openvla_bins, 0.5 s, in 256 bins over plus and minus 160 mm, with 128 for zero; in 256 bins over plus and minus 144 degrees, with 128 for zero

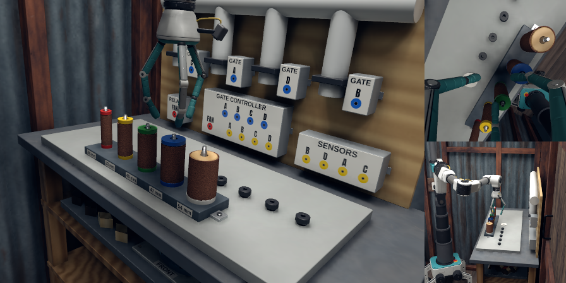R -77 -53 694, -8 94 32, -68 19 -71, 66, tips 0 -39 200, 34 20 199, -34 20 199. Base. Camera 1196, 7 -94 -32

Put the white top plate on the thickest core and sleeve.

117 166 196 128 128 128 98 128 128 128 128 128 128 128 128 128 128 128 128
